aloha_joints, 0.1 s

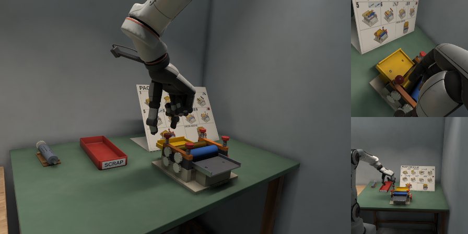R joints -10 13 100 -61 71 71, 649 -22 171, 1 0 -100, 47 -88 1, 48, tips 21 19 175, 21 113 177, 9 62 105, -14 57 93, -30 56 85. Torso joints 429. Base. Camera 56 250 335, 87 -45 -20, -44 -89 8
[-0.169, 0.225, 1.748, -1.065, 1.236, 1.243, 0.35, 0.021, 0.019, 0.175, 0.021, 0.113, 0.177, 0.009, 0.062, 0.105, -0.014, 0.057, 0.093, -0.030, 0.056, 0.085, 0.429, 0.000, 0.000, 0.000]

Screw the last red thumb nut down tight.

[-0.189, 0.193, 1.767, -1.065, 1.266, 1.235, 0.51, 0.021, 0.003, 0.177, 0.021, 0.132, 0.179, 0.009, 0.062, 0.105, -0.014, 0.057, 0.093, -0.030, 0.056, 0.085, 0.429, 0.000, 0.000, 0.000]
